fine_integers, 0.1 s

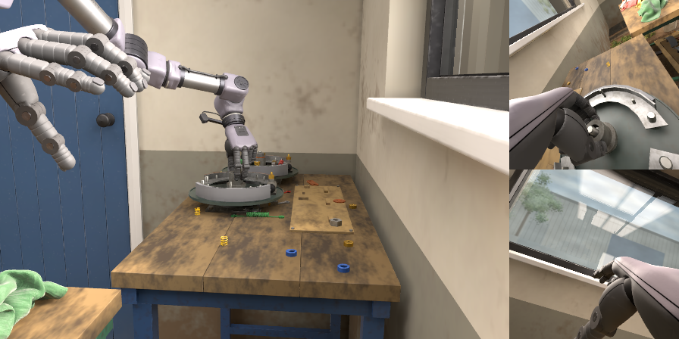R 381 -256 310, 70 26 -67, 71 -17 68, 96, tips 15 -12 123, 26 105 124, 5 106 125, -16 106 122, -40 102 103. L 382 598 88, -3 4 -100, -50 86 5, 32, tips 15 -23 124, 22 -69 125, 5 -69 125, -12 -43 56, -28 -40 51. Base. Camera 577 -676 346, -11 98 -19, 99 11 0
38086,-25610,31008,19031,17875,10785,9600,1502,-1206,12306,2592,10545,12443,500,10635,12532,-1610,10620,12174,-3972,10203,10318,38150,59812,8801,8165,-30121,-686,3162,1516,-2270,12418,2247,-6919,12519,500,-6944,12540,-1177,-4277,5573,-2760,-3952,5150,0,0,0

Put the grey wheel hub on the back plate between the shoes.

38076,-25569,30999,19035,17877,10792,9600,1499,-1201,12307,2592,10539,12445,500,10631,12533,-1610,10615,12175,-3972,10200,10320,38148,59816,8301,8154,-30117,-726,1672,1819,-5047,11537,2153,-5576,12195,500,-5477,12012,-1166,-4282,5566,-2719,-3880,5211,24,-5,1
